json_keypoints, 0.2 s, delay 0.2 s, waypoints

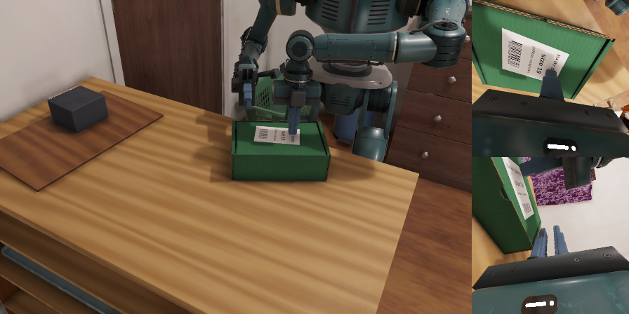R 395 -217 128, 95 32 -1, 1 0 100, 14. L 448 -80 104, 12 4 -99, -32 95 0, 0. Base. Camera 1312 63 653, -76 -26 -59, -33 94 1
{"right": {"points": [281.4, -255.7, 129.6, 394.7, -216.9, 111.3, 395.1, -216.9, 145.6]}, "left": {"points": [433.5, -84.4, 222.8, 444.9, -70.5, 103.8, 451.2, -89.5, 103.9]}, "base": [0.0, 0.0, 0.000]}

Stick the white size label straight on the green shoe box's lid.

{"right": {"points": [281.3, -259.6, 131.0, 394.4, -220.0, 112.6, 394.8, -220.0, 147.0]}, "left": {"points": [443.7, -116.8, 212.0, 454.9, -101.7, 92.9, 461.8, -122.6, 93.0]}, "base": [0.1, 0.6, -0.001]}
